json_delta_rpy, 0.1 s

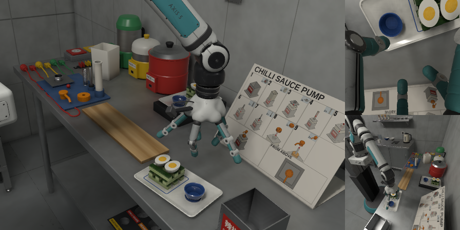R 549 -322 159, 0 0 -100, 96 28 0, 67, tips 0 -42 147, 110 -36 132, 24 33 147, -24 34 147, -112 -36 129. Camera -75 -787 672, 64 60 -48, 70 -71 5

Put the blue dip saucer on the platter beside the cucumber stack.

{"arm": {"position": {"x": 2.6, "y": 1.6, "z": 0.2}}}
